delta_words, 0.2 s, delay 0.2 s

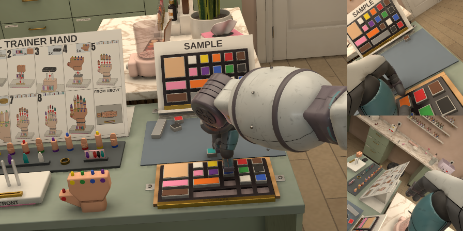R 40 162 1407, 0 100 0, -100 0 -2, 119, tips 21 -14 152, 30 130 154, 6 130 155. L 63 650 1019, 1 100 0, 5 0 -100, 11, tips 24 -35 133, 26 -78 135, 8 -54 84. Camera 628, -4 45 89, 100 10 0

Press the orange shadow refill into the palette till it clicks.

R right 0 L left 1 up 4 away 1 tipaway 2 open 2t500501500i499497500m500500508
